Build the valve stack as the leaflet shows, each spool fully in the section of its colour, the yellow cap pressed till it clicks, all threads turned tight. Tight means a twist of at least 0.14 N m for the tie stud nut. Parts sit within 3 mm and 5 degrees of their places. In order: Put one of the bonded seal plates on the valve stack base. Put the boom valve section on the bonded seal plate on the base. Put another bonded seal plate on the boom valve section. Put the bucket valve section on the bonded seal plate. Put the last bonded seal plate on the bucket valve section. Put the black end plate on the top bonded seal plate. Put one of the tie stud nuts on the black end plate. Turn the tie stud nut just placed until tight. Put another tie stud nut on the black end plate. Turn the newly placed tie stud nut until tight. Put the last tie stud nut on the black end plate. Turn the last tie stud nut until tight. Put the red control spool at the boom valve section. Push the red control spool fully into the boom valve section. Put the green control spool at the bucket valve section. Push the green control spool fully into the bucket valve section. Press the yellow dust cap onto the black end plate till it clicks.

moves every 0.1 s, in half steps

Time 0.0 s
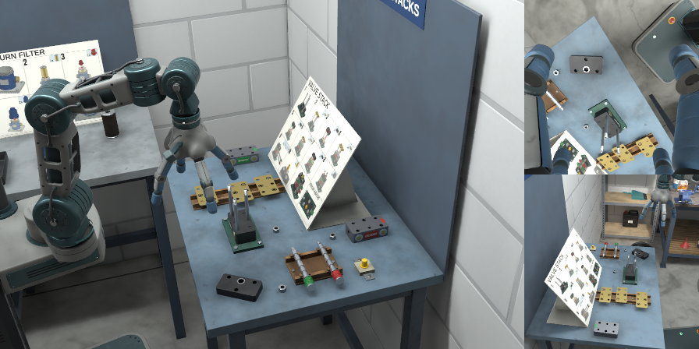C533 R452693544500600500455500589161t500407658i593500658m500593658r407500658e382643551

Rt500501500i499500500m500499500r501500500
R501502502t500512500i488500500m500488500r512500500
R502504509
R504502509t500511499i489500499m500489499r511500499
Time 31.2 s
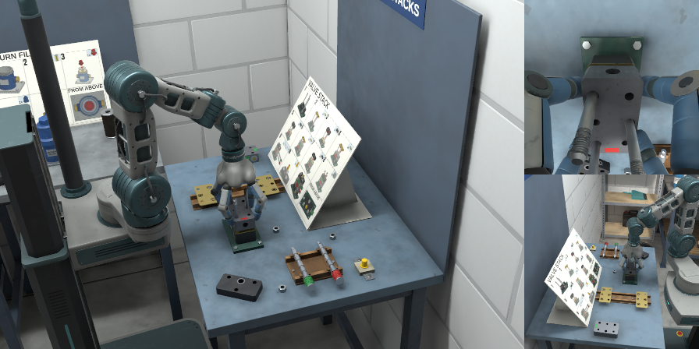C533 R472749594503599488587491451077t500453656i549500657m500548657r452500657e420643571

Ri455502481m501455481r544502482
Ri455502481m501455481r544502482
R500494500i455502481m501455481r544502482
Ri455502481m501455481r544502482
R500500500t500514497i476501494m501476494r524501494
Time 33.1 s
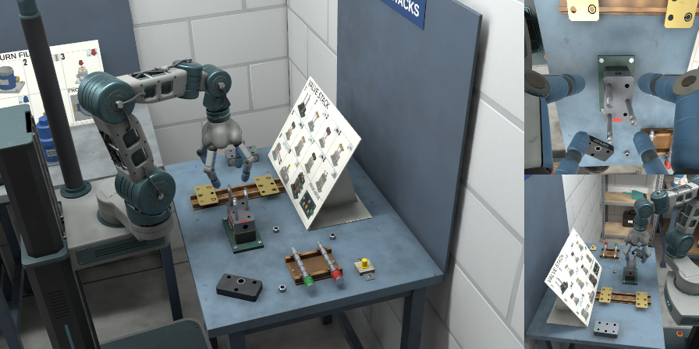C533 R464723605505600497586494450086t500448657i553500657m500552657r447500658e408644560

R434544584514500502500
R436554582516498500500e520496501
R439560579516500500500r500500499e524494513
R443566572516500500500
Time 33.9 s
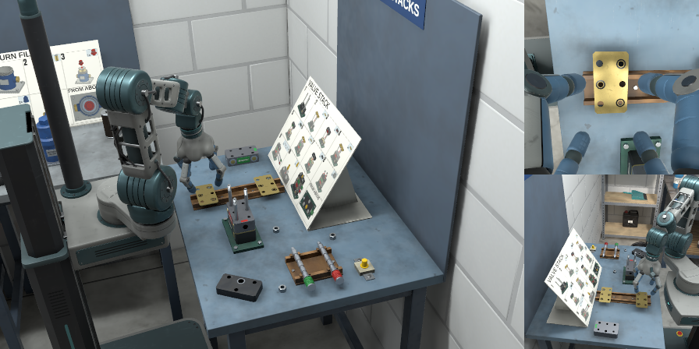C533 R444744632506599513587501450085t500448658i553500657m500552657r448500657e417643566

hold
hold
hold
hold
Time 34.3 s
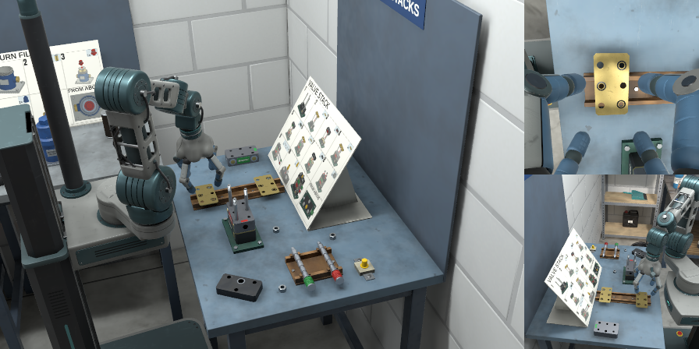C533 R444745632506599515587502450085t500448658i553500657m500552657r448500657e417643566

hold
R501502498
hold
R500500500
hold
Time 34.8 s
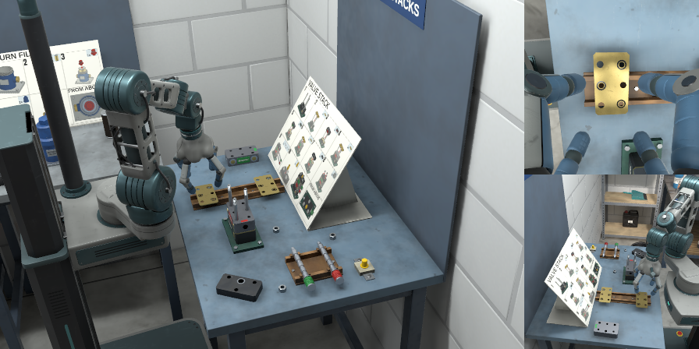C533 R444745632506599515587502450085t500448658i553500657m500552657r448500657e416643566

R501504502498500499500
R504526509491500504500
R505550518481500507500
R507560519479500507500
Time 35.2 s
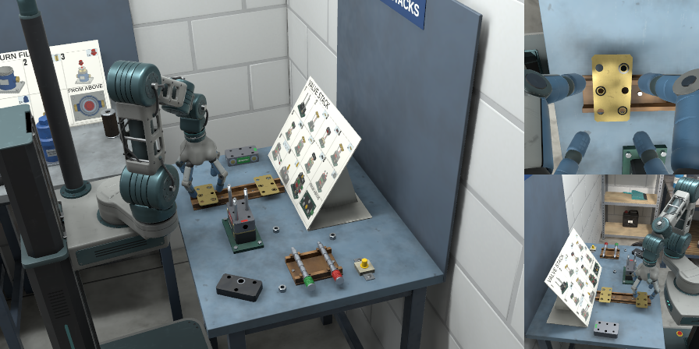C533 R444752634502600505587501450085t500448658i553500657m500552657r448500657e421643575

R504556509484500506500
R501542502491500504500
R500530500
R500516500
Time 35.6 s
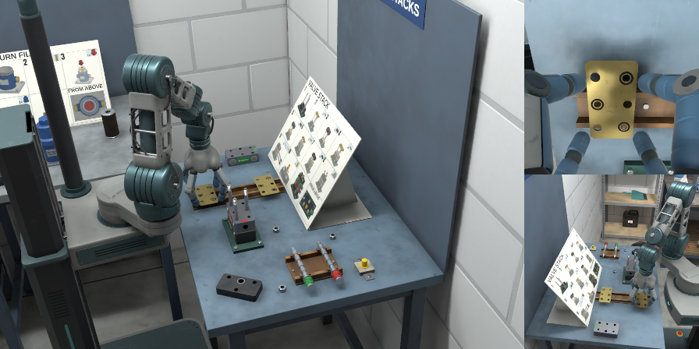C533 R445760635500600499587500450085t500448658i553500657m500552657r448500657e427644587

hold
hold
Rt500505500i495500500m500495500r505500500
hold
Rt500505500i495500500m500495500
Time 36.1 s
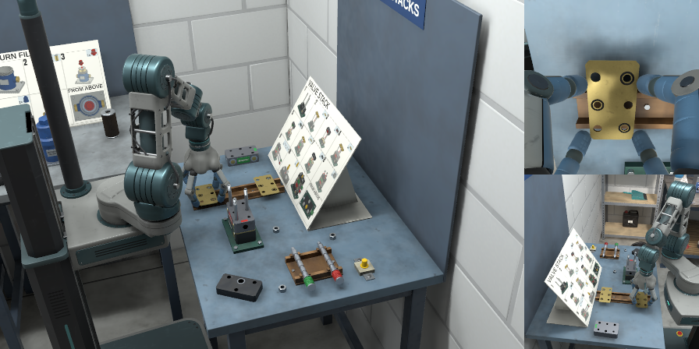C533 R445760635500600500587500450080t500451658i550500657m500550657r450500657e427644587

Rt500500499i501500500m500500501r505500500
Rt500503499i496500499m500496499
Rt500506499i492500499m500491498r507500499
hold
Rt500505499i492500499m500491498r508500498
Rt500506500i491500499m500491499r509500499
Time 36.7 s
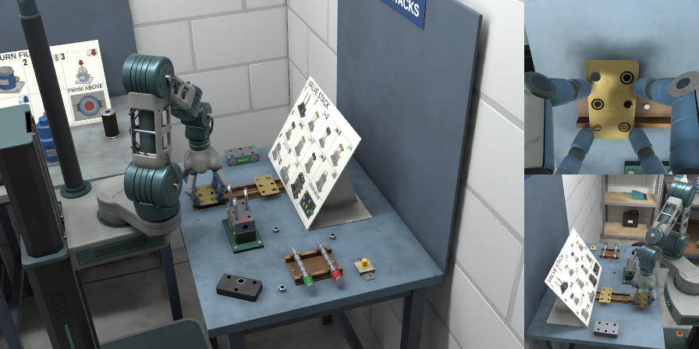C533 R445760635500600500587500450068t500457657i545500657m500543656r456500656e427644587

Rt500506499i490500498m500491498r509500498
Rt500506499i490500498m500490498r510500498
R500500500t500507499i489500498m500489498r511500498
R500478500t500507498i488500497m500487497r512500497
R502452499t500508498i487500497m500486497r513500497
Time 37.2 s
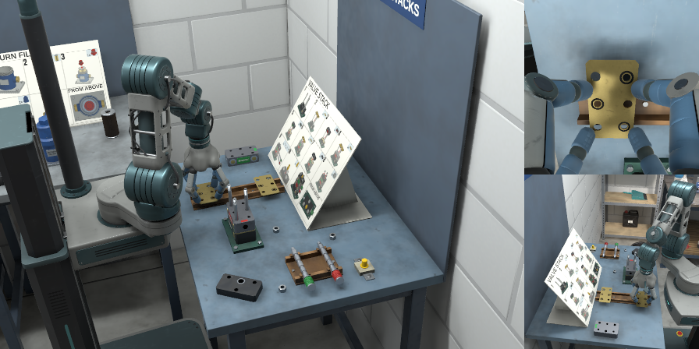C533 R445757635500600500587500450066t500458657i543500657m500543657r457500657e427644586

R506426491
R513412481
R521408468
R528414456
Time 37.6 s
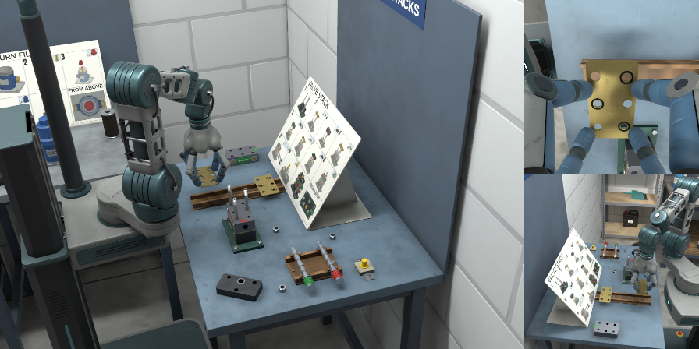C533 R447741631500600500587500450066t500458657i543500657m500543657r457500657e421643573

R535422445
R542430437
R546440430
R549448426
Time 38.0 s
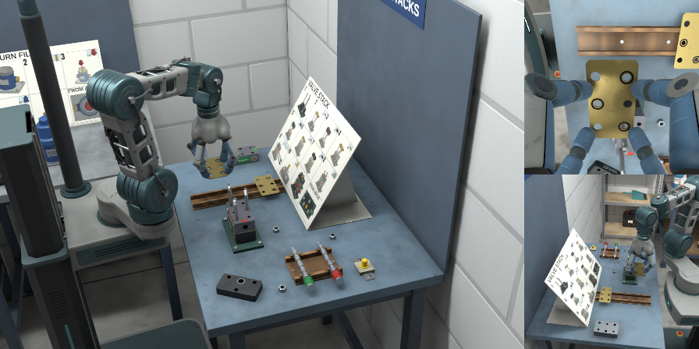C533 R457725616500600500587500450066t500458657i543500657m500543657r457500657e413643563

R552458421
R553468419
R553484417
R552498421
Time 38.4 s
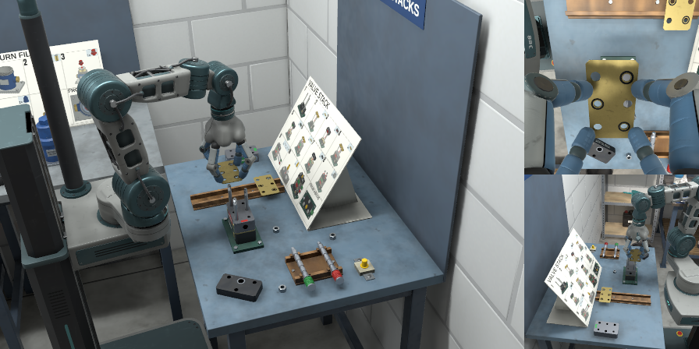C533 R467719600499600500587501450065t500458657i543500657m500543657r457500657e407643562

R541520439
R527534460
R514526479
R504510493
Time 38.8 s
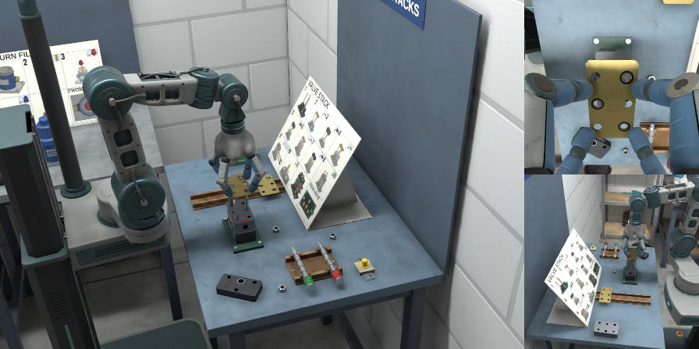C533 R473724592500600500587500450065t500458657i543500657m500543657r457500657e408643565

hold
hold
hold
hold
R501508498
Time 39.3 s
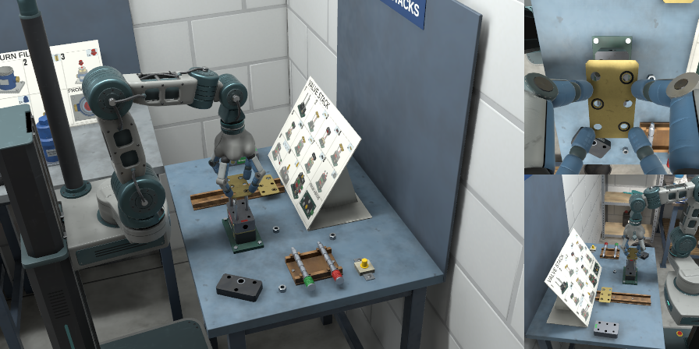C533 R472724592500600500587500450065t500458657i543500657m500543657r457500657e408643564

R502516499
R502516499
R500512500
R500512500
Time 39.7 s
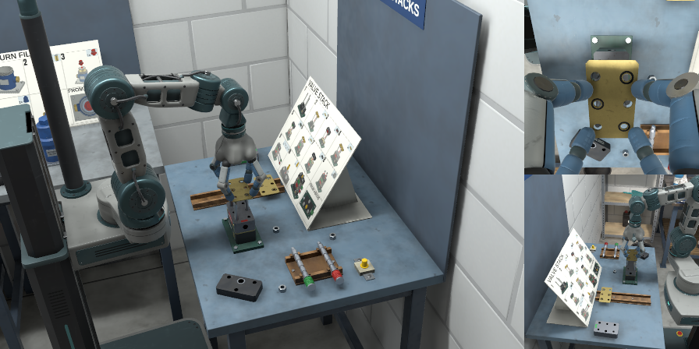C533 R473727592500600500587500450065t500458657i543500657m500543657r457500657e409643565

R500514500
R500522500
R500532500
R500548500
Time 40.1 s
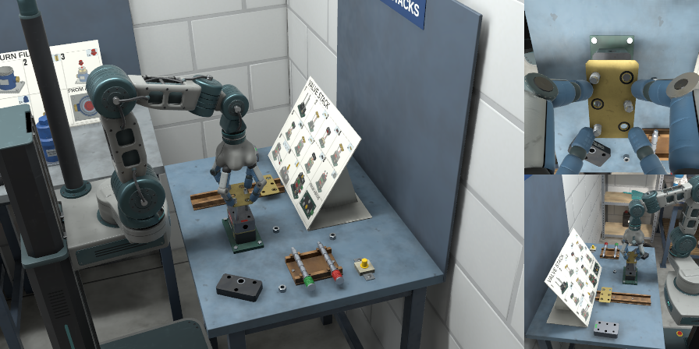C533 R473732592500600500587500450065t500458657i543500657m500542657r457500657e410643566

R502560501
R500556500
R500542500
R500522500
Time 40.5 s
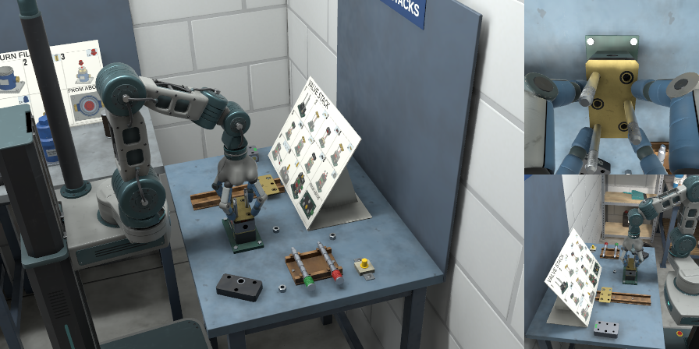C533 R473744592500600500587500450065t500458657i543500657m500542657r457500657e415643568

R500508500
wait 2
Rt500507498i489500497m500488497r512500497
Rt500501500i496500499m500496499r504500499
Rt500495500i504500500m500504500r496500500
Rt500492501i506500501m500507501r493500501
